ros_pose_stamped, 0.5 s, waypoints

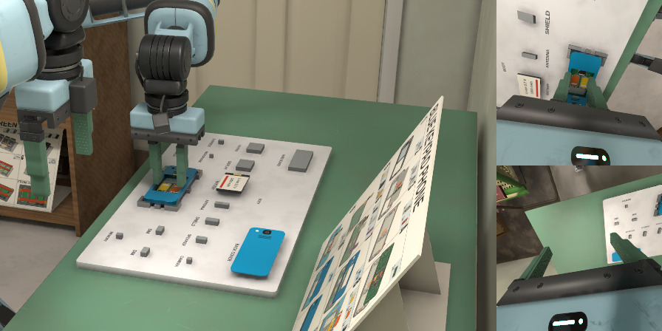R 387 -191 1018, 0 0 -100, 0 100 0, 110. L 407 133 847, 0 0 -100, -100 -1 0, 31. Base. Camera 832 -1027 1468, -22 87 -44, 97 25 1
right_pose: {position: {x: 0.3875, y: -0.1913, z: 1.0185}, orientation: {x: 0.000, y: -1.000, z: 0.000, w: 0.000}}
right_gripper: {position: 0.1100}
left_pose: {position: {x: 0.4073, y: 0.1326, z: 0.8467}, orientation: {x: -0.710, y: 0.705, z: -0.001, w: 0.001}}
left_gripper: {position: 0.0308}
base: {forward: 0.0000, left: 0.0000, turn_left: 0.000}

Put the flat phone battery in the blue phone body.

right_pose: {position: {x: 0.3871, y: -0.1911, z: 1.0186}, orientation: {x: 0.000, y: -1.000, z: 0.000, w: 0.000}}
left_pose: {position: {x: 0.4743, y: 0.1701, z: 0.8538}, orientation: {x: -0.710, y: 0.705, z: -0.001, w: 0.000}}
left_gripper: {position: 0.0534}
base: {forward: -0.0003, left: -0.0002, turn_left: 0.000}
